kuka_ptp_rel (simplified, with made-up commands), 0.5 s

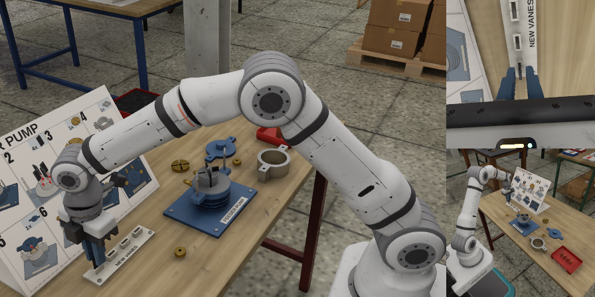R joints -23 38 84 0 58 119, 620 239 49, 0 0 -100, -100 10 0, 16. Torso joints 414. Camera 113 694 725, 36 -76 -55, -90 -44 0

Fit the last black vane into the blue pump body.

PTP_REL {A1 -0.01, A2 0.27, A3 -0.10, A4 -0.01, A5 -0.11, A6 0.02}
GRIP(0.0)
